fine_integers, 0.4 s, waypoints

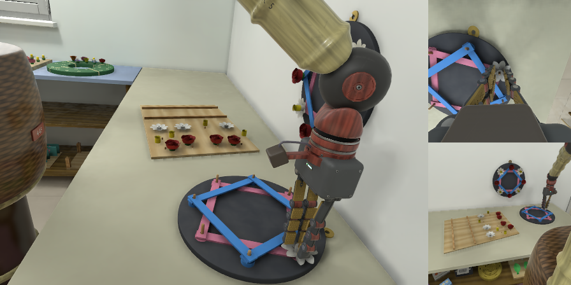R 747 -346 828, -1 0 -100, 1 -100 0, 21. Base. Camera 513 -656 1161, 18 89 -42, 98 -15 10
74658,-34626,82751,-31408,-146,86,2073,0,0,0

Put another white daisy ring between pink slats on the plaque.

74437,-33973,84466,-31408,-147,85,2072,-6,1,-1
